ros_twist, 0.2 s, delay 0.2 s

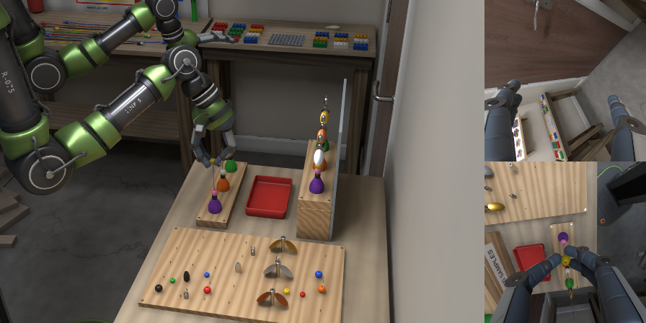R 480 -167 160, -4 3 -100, -81 59 5, 6, tips 0 -14 145, 12 7 147, -12 12 147. L 642 221 226, 83 0 -56, -56 0 -83, 126, tips 0 75 145, 12 -74 147, -12 -74 147. Base. Camera 126 -1176 826, 33 78 -53, 92 -40 -1

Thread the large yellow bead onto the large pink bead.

right_twist: {linear: {x: 0.001, y: 0.003, z: -0.051}, angular: {x: 0.00, y: 0.00, z: 0.00}}
right_gripper: {position: 0.004}
right_thumb: {thumb_x: 0.000, thumb_y: 0.000, thumb_z: 0.000}
right_index: {index_x: 0.000, index_y: 0.000, index_z: 0.000}
right_middle: {middle_x: 0.000, middle_y: 0.000, middle_z: 0.000}
left_twist: {linear: {x: 0.000, y: 0.000, z: 0.000}, angular: {x: 0.00, y: 0.00, z: 0.00}}
left_gripper: {position: 0.126}
left_thumb: {thumb_x: 0.000, thumb_y: 0.000, thumb_z: 0.000}
left_index: {index_x: 0.000, index_y: 0.000, index_z: 0.000}
left_middle: {middle_x: 0.000, middle_y: 0.000, middle_z: 0.000}
cmd_vel: {linear: {x: 0.000, y: 0.000}, angular: {z: 0.00}}
